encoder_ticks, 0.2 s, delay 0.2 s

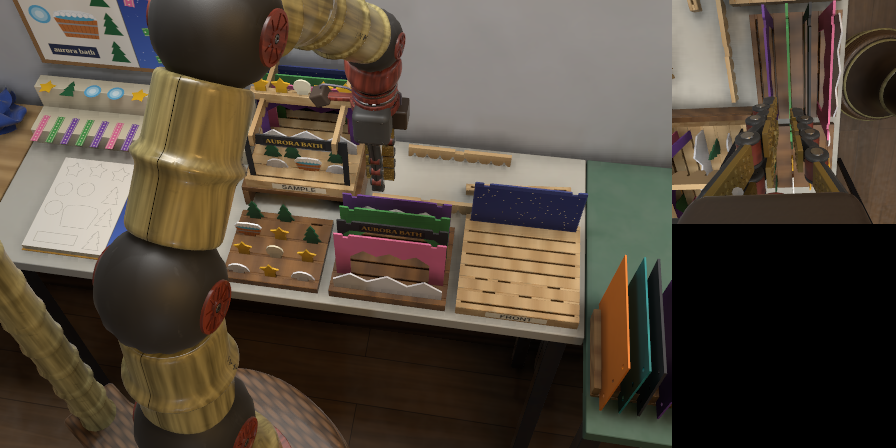R joints -21 8 26 102 -1 43 78, 514 181 212, 2 -1 -100, -83 -55 -1, 13. Torso joints 249. Base. Camera -62 -368 1172, 39 45 -81, 70 -71 -6
1811,2144,2344,3207,2035,2533,2938,13,249,0,0,2048

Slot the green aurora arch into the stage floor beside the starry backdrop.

1785,2158,2380,3229,2041,2466,2960,13,249,0,0,2048
